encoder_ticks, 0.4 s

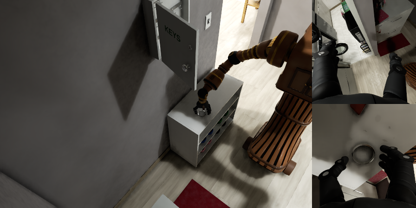R joints -18 48 81 -128 67 37, 317 -561 650, -2 2 -100, -70 71 3, 78, tips 0 -49 145, 23 47 146, 0 47 146, -23 47 146. L joints 53 104 89 -72 94 -121, 394 605 1482, 75 -8 -65, -38 -87 -33, 126, tips 0 76 145, 23 -74 147, 0 -74 147, -23 -74 147. Torso joints 768. Camera 1311 30 2216, -41 -47 -78, -66 74 -10
1841,2591,2966,586,2811,2474,78,0,-49,145,23,47,146,0,47,146,-23,47,146,2653,3227,3057,1229,3123,676,126,0,76,145,23,-74,147,0,-74,147,-23,-74,147,768

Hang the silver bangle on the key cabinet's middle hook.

1845,2583,2955,580,2807,2466,78,0,-49,145,23,47,147,0,47,147,-23,47,147,2654,3226,3057,1228,3124,676,126,0,76,145,23,-74,147,0,-74,147,-23,-74,147,768
